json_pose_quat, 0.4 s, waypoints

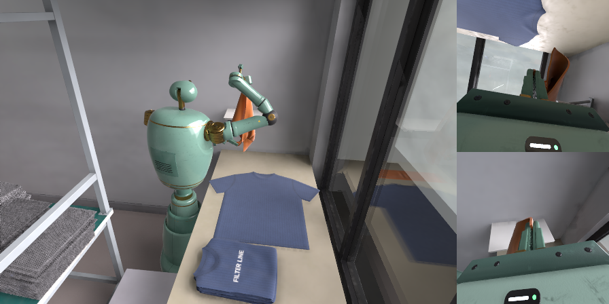R 404 -268 1455, 95 5 -31, 15 -93 32, 3. L 374 -215 1027, 25 -84 -48, 96 28 0, 3. Base. Camera -1191 -948 1877, 79 40 -47, 46 -89 1
{"right": {"position": [0.404, -0.268, 1.455], "rotation": [0.085, 0.792, 0.159, 0.583], "gripper": 0.003}, "left": {"position": [0.374, -0.215, 1.027], "rotation": [0.411, 0.516, 0.686, -0.306], "gripper": 0.003}, "base": [0.000, 0.000, 0.000]}

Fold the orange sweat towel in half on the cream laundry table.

{"right": {"position": [0.404, -0.268, 1.456], "rotation": [0.086, 0.792, 0.160, 0.583], "gripper": 0.000}, "left": {"rotation": [0.408, 0.514, 0.688, -0.309], "gripper": 0.046}}
